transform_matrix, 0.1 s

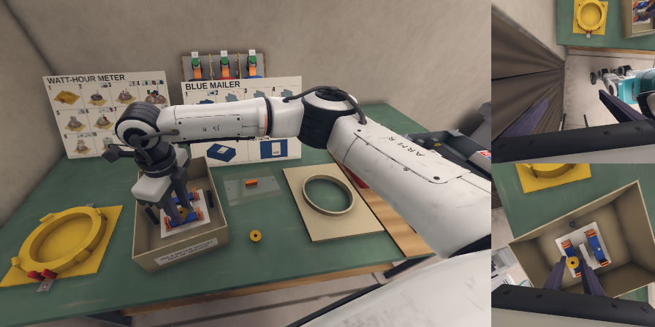R 443 41 72, 0 0 -100, 84 -54 0, 35. L 139 506 413, 0 0 -100, 0 -100 0, 128. Base. Head -20 44. Camera 147 -28 491, 68 -25 -69, -34 -94 0
right matrix: 0.539 0.842 -0.001 0.443 0.842 -0.539 0.001 0.041 0.000 -0.001 -1.000 0.072; gripper: 0.035
left matrix: 1.000 0.000 0.000 0.139 0.000 -1.000 0.000 0.506 0.000 0.000 -1.000 0.413; gripper: 0.128
base: 0.000 0.000 0.000
head: -0.350 0.768

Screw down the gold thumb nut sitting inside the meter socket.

right matrix: 0.792 0.611 -0.002 0.443 0.611 -0.792 0.002 0.041 0.000 -0.003 -1.000 0.072; gripper: 0.003
